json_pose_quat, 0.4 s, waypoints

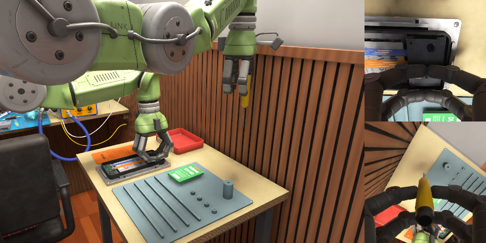R 627 -86 1061, 0 0 -100, -89 -46 0, 11, tips 19 -14 130, 18 13 131, -18 6 130, -18 -6 130. L 518 123 840, -2 -12 -99, 99 -13 0, 0, tips 18 9 129, 18 -5 130, -18 -6 130, -18 6 130. Base. Camera 116 -478 1218, 61 72 -34, 76 -65 0
{"right": {"position": [0.627, -0.086, 1.061], "rotation": [0.001, 0.854, -0.520, 0.000], "gripper": 0.011, "thumb": [0.019, -0.014, 0.130], "index": [0.018, 0.013, 0.131], "middle": [-0.018, 0.006, 0.130], "ring": [-0.018, -0.006, 0.130]}, "left": {"position": [0.518, 0.123, 0.840], "rotation": [0.040, 0.751, 0.658, -0.046], "gripper": 0.000, "thumb": [0.018, 0.009, 0.129], "index": [0.018, -0.005, 0.130], "middle": [-0.018, -0.006, 0.130], "ring": [-0.018, 0.006, 0.130]}, "base": [0.000, 0.000, 0.000]}

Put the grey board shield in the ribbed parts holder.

{"right": {"gripper": 0.000, "thumb": [0.019, -0.006, 0.125], "index": [0.020, -0.002, 0.122], "middle": [-0.018, -0.005, 0.122], "ring": [-0.018, 0.006, 0.122]}, "left": {"position": [0.519, 0.123, 0.853], "rotation": [0.041, 0.751, 0.657, -0.045], "thumb": [0.018, 0.003, 0.126], "index": [0.018, 0.005, 0.123], "middle": [-0.018, 0.005, 0.123], "ring": [-0.018, -0.005, 0.123]}}
